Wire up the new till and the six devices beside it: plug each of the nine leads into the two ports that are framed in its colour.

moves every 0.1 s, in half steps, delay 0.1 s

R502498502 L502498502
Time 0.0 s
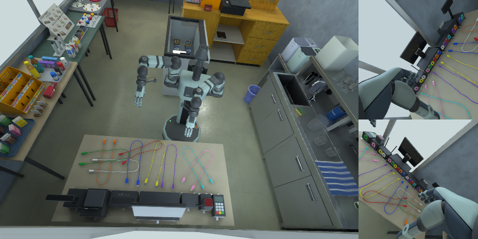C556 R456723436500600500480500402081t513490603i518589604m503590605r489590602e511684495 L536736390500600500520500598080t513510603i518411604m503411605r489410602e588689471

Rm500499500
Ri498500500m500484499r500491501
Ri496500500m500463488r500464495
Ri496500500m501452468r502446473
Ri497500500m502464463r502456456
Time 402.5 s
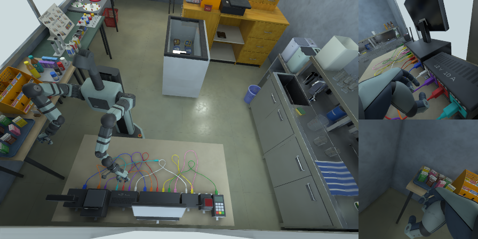C556 R284799380493591459401499515022t514515591i513563592m505536562r492534556e299702424 L430811318499588453400500503009t514476591i515445592m506464562r492466556e411723392

hold
hold
L500508498498500500500t500499500i500501500
L499518496496498501500
L496532493496498501500
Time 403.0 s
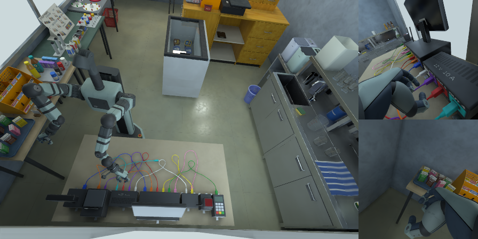C556 R284799380493591459401499515022t514515591i513563592m505536562r492534556e299702424 L430813318499588452400500503009t514476591i515445592m506464562r492466556e410726391

L496544489494500501500
L496544489
L498536492
L500524498
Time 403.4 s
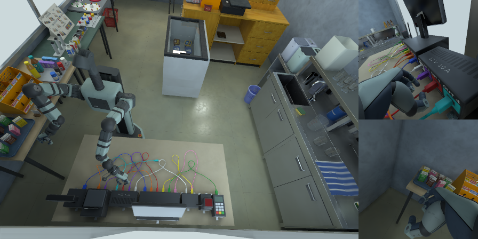C556 R284799380493591459401499515022t514515591i513563592m505536562r492534556e299702424 L429822315498587450400500503008t514475591i515446592m506464562r492466556e409734388

L500514500
hold
hold
Lt501501500
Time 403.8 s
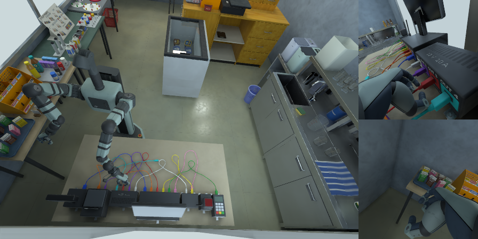C556 R284799380493591459401499515022t514515591i513563592m505536562r492534556e299702424 L429824314498586450400500503007t514475591i515446592m506464562r492466556e409736388

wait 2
L504502501
L508504500t501500500i500502500
Lt500496500i501505500
Li501505500
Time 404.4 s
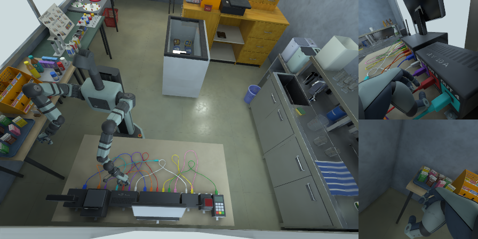C556 R284799380493591459401499515022t514515591i513563592m505536562r492534556e299702424 L430825314498586450400499503007t515475590i515446592m506464562r492466556e410736387

L502496502i501505500
Lt500498500i500505500
Li500505500
Lt500497500i500500499
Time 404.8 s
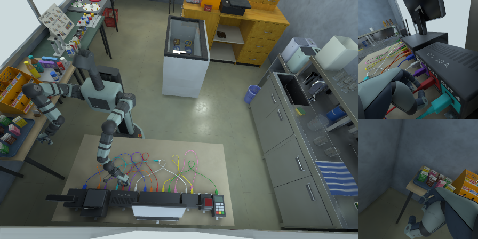C556 R284799380493591459401499515022t514515591i513563592m505536562r492534556e299702424 L430825314498586450400500503000t515471591i515453592m506464562r492466556e410737387

Lt500501500i500501499
Lt500496498i501506497m500500499r500500499
Lt501491495i502511494m500500497r500500497
Lt502487493i503513492
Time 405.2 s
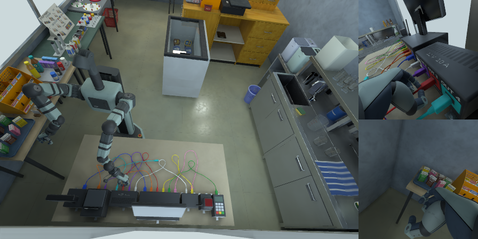C556 R284799380493591459401499515022t514515591i513563592m505536562r492534556e299702424 L430825314498586450400500503000t515470590i516455591m506464561r492466554e410737387

L500498498t502487493i503513492m500500497
L498496492i502513492m500500497r500500498
L496494489498500500500r500500498
L495492485m500500497r500500498
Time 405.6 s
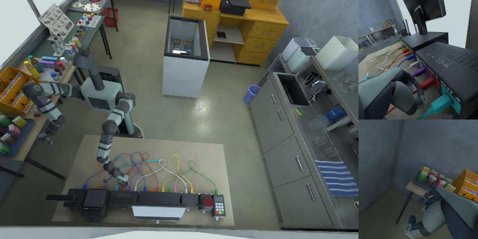C556 R284799380493591458401499515022t514516591i513563592m505536562r492534556e299702424 L430825314499587450400500502000t514469590i516455591m506464558r492466552e410737387

L494492481r500500498
L491492477
Lm500500498r500500498
hold
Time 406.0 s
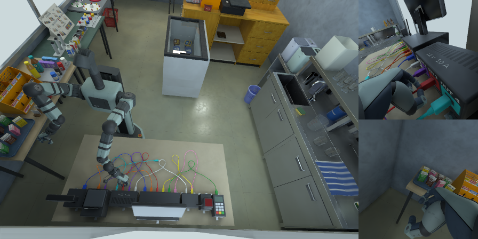C556 R284798381493591458401499514022t514515591i513563592m505536562r492534556e299702424 L430825314499587451400500501000t514469589i516455591m506464555r492466550e409739387

hold
L496494491m500499499r500499499
L500498500i503513493
L500498502t502493496i502508495m500500501r500500501
Lt501500499i500498499m500500505r500501505
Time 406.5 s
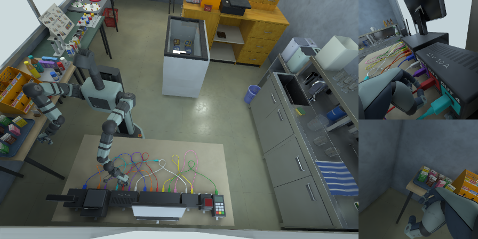C556 R284799380493591459401499515022t514515591i513563592m505536562r492534556e299702424 L430825314499586449400500502000t514469589i516455591m506463553r492465548e410737387

L498496500500500500500t500506501i499492500m499499507r500502506
Lt500506501i499491500m499499506r500501505
Lt500507502i499492501m500502504r500499503
Lt500504501i499496501m500501503r500499502
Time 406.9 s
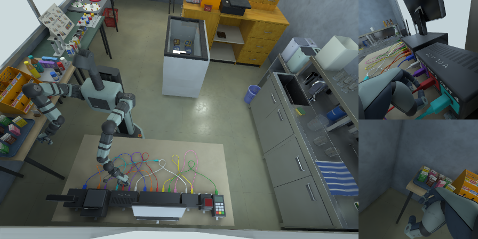C556 R284799380493591459401499515022t514515591i513563592m505536562r492534556e299702424 L430825314499586449400500502006t515474590i515447591m505462560r492467554e409737387

Lt500501500i500500501m500500501
Li500501500m500499501
L501492506t500499500
L502482508
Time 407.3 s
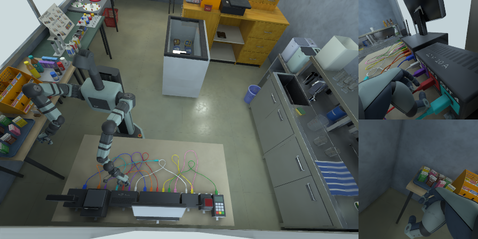C556 R284799380493591459401499515022t514515591i513563592m505536562r492534556e299702424 L430825314499586450400500502009t515476590i515445592m505463562r492466556e410736387

L502468518
L504454528t500502500i500498500
L513446532t499505500i499496500
L527446531
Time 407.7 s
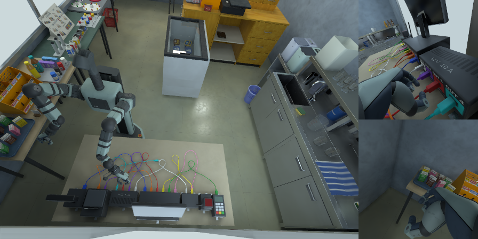C556 R284799380493591459401499515022t514515591i513563592m505536562r492534556e299702424 L431817318499586449400500502009t515476591i515445592m505463562r492466556e412726390

L547456521502500500500e526456515
L569468506504500499500t500501500i500499500
L586482490504500501500
L594490481
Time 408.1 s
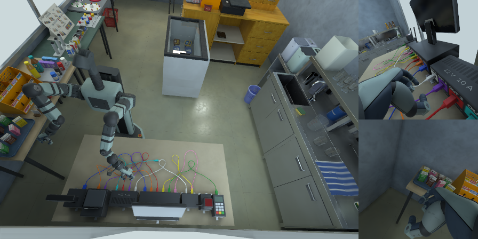C556 R284799380493591459401499515022t514515591i513563592m505536562r492534556e299702424 L443808321499587451400500502015t514480591i514442592m505463562r492466556e420718392

L592498481502500500500
L587504488504500499500
L571510496
L555512501
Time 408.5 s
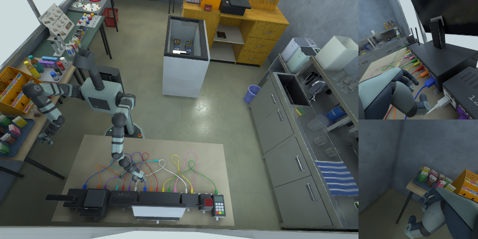C556 R284799380493591459401499515022t514515591i513563592m505536562r492534556e299702424 L463808317499588453400500502015t514480591i514441592m505463562r492466556e431721391

L535510503
L519508504
L507504505
hold
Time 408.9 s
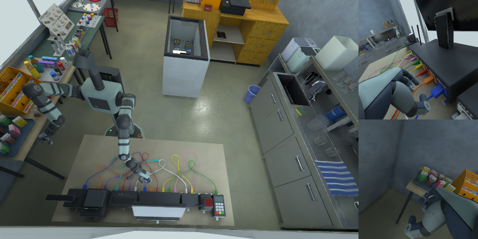C556 R284799380493591459401499515022t514515591i513563592m505536562r492534556e299702424 L470811317499588453400500502015t514480591i514441592m505463562r492466556e434722391

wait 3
L498498502
hold
hold
L498506498498500500500
L497518495
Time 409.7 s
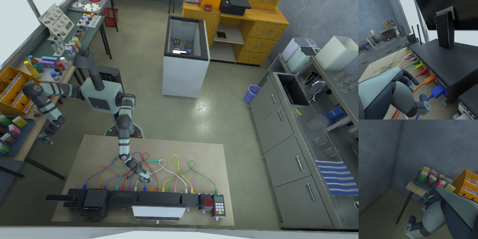C556 R284799380493591459401499515022t514515591i513563592m505536562r492534556e299702424 L469811317499588453400500502015t514480591i514441592m505463562r492466556e434722391

L496530489496500499500
L495538485494502499500
L495538487
L496534493498500500500
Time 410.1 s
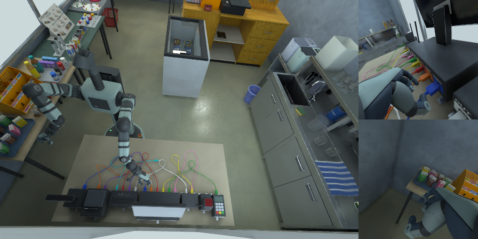C556 R284799380493591459401499515022t514516591i513563592m505536562r492534556e299702424 L468819314499587450400500503015t514480591i514441592m505463562r492466556e433731387

L497522496
L500512498
hold
hold
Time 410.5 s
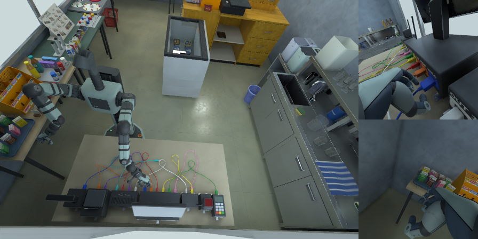C556 R284799380493591459401499515022t514515591i513563592m505536562r492534556e299702424 L468824313499587450400500503015t514480591i514441592m505463562r492466556e433734386

hold
L499500504
L499502506t500498500i500502500
L499502504t501495500i501505500
hold
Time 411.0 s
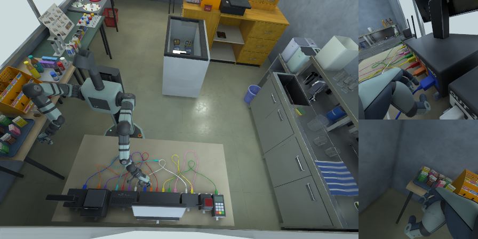C556 R284799380493591459401499515022t514515591i513563592m505536562r492534556e299702424 L468824313498586450400500503014t514479591i514442592m505463562r492466556e433734386

Li500505500
Lt500498500i500505500
Li501505500
Lt500498500i501505500
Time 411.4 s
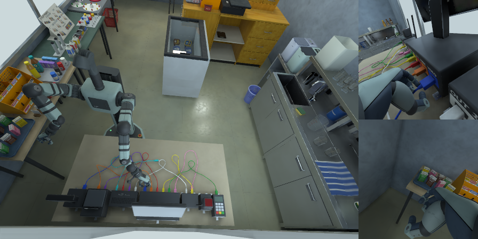C556 R284799380493591459401499515022t514515591i513563592m505536562r492534556e299702424 L468824313498587450400500503006t515474591i515448592m505463562r492466556e433734386

Lt500497500i500500499
Lt500497500
L498498502t500497500
Lt500496500
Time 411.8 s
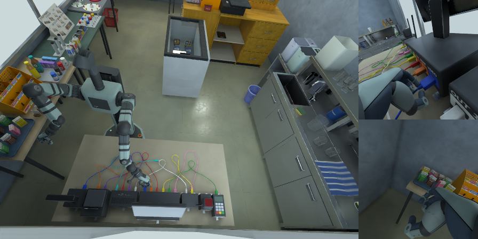C556 R284799380493591459401499515022t514515591i513563592m505536562r492534556e299702424 L468824313498587450400500503003t515471591i515449591m505463562r492466556e433734386

Lt500496500
Lt500496500
Lt500496499
hold
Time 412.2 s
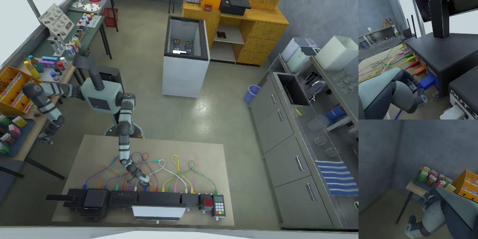C556 R284799380493591459401499515022t514515591i513563592m505536562r492534556e299702424 L468824313498587450400500503000t515467591i515449591m505463562r492466556e433734386

Lt500501499
Lt501497498i501505498m500500499r500500499
Lt501492495i502509495m500500497r500500497
Lt501494497i501507497
L500496498t501494497m500500497
L499494494i501506497m500500497r500500498
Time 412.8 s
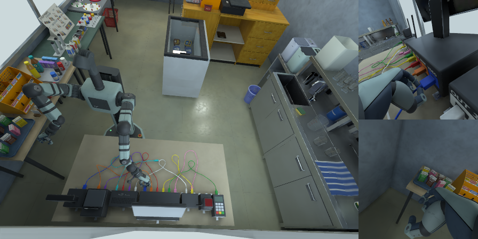C556 R284799380493591459401499515022t514515591i513563592m505536562r492534556e299702424 L468824313498587450400500503000t515465589i515451591m505463559r492466553e433735386

L496492493t501493497i502507497r500500498
L494492489t501492496i501508496m500500497r500500498
L493492487t502491495i502510495r500500498
L492494483t502489494i502511494m500500498r500500498
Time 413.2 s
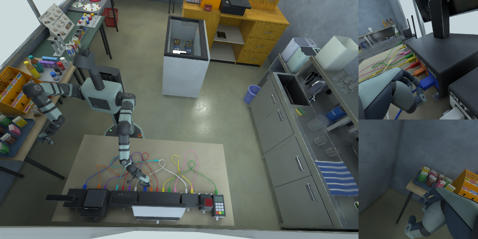C556 R284799380493591458401499514022t514515591i513563592m505536562r492534556e299702424 L468824313499587451400500502000t514465589i515450591m505463556r492466551e433735386

L490494482t503489493i503512493m500500498r500500498
L487492478m500500498r500499498
L487492478m500500498
hold
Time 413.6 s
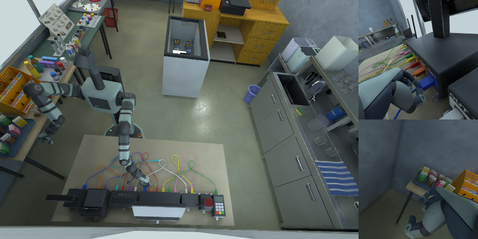C556 R285799380493591458401499514022t514515591i513563592m505536562r492534556e299702424 L469824312499587451400500501000t513464589i515450591m505463554r492465548e432736386

hold
L494494491t503490494m500499499r500499499
L498498500i502512494
L498498502t503494497i502509496m500500502r500500501
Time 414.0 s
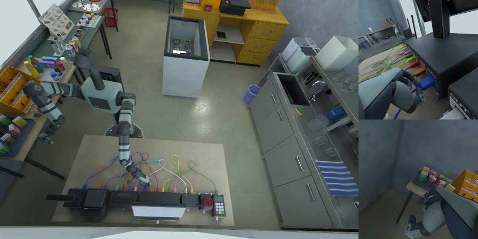C556 R284799380493591459401499515022t514515591i513563592m505536562r492534556e299702424 L469824312499587450400500502000t513464589i515450591m505462553r492465547e432736386

Lt501504500i500502499m500502506r500501504
Lt501510502i500497501m500501506
Lt501511502i499496501m500501507r500501505
Li499496501m500500505r500501505
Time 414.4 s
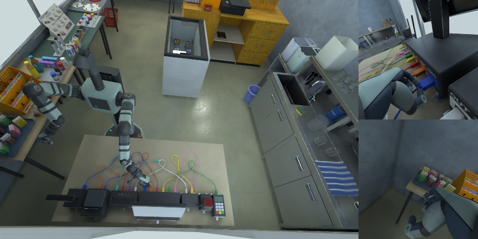C556 R284799380493591459401499515022t514515591i513563592m505536562r492534556e299702424 L468824312498587450400500503003t514471590i515448591m505464559r492466551e433735386

Li499497501m500500502
Lt500501500m500499502
Rt500502500i500498500
R509500494500494500500t500505500i500495500 L501490504m500500501
R521502485500488500500 L500482508
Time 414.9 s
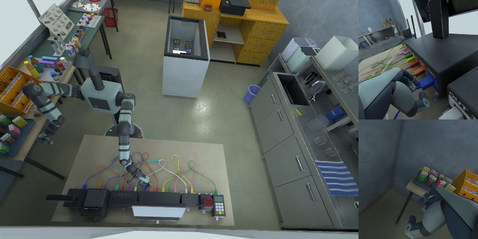C556 R284799380494591459401499514020t514516591i514562592m505536562r492534556e299702424 L468824312498587450400500503008t515475591i514445592m505463562r492466555e433734386

R537504472498478500500i501495500 L500466520
R551506461498466498500t500502500i500496500 L501452533t500502500i500499500
R565508450498458498500t500502500i500497500 L492444549t499505500i499495499
R574508442496454499500t500502500i500498500 L480440561502502500500t499509500i499492499e492428532
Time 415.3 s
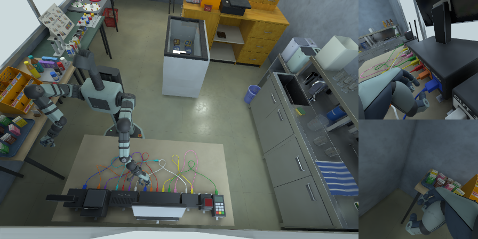C556 R292800373501591458400500498014t514521591i514557592m505536562r492534556e302703422 L468817316498586450400500503009t515476590i514445592m505464562r492466555e434727389

R577508437496450499500t501503500 L463450569504504499500e483430536
R577510437498450498500t501502499i501496499r500500499 L450462576504506499500e479438535
R577510437498450498500t501500500i500499500r500501500 L439470580506506499500
R577510437498450498500t500501499i500498499r500501500 L431476580506506501500
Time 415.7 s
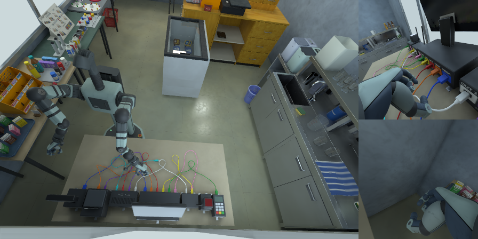C556 R312803358519590460410500457009t515524590i515554591m505536562r492534555e305706417 L459806333497588452400500506021t514484590i514437591m505464562r492466555e430708399

R577508437497450496500t500500501i500502500r500500501 L429480580506506501500
R575508438497452496500t500501500 L432480577506508499500
R566508443498458498500r500499500 L439482570506508499500
R558506453498462498500 L447486560
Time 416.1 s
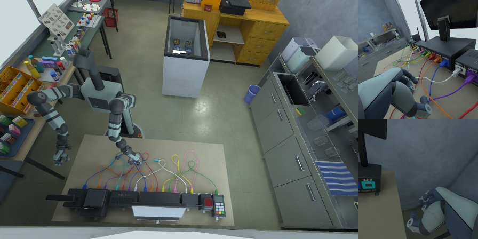C556 R328805345532589468429500430009t515524591i515554591m505536562r492534556e305710414 L446802348495589455401500511022t514484590i514437591m505464562r492466555e423701405

R542504467498472498500 L462490545504502501500
R525502481498484498500 L477492529
R513500493500492498500 L489496515502502500500
hold
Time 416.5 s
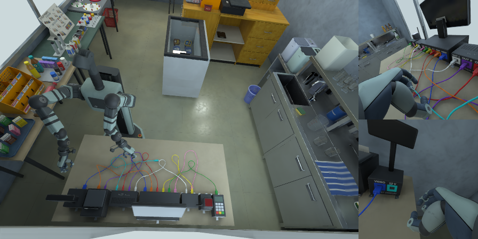C556 R338806337539588474446500416009t515524590i515555591m505536562r492533556e305715411 L436799358494591458401500514022t514484590i514437591m505464562r492466555e418696411

R498498502
hold
R500498502
hold
B500501503
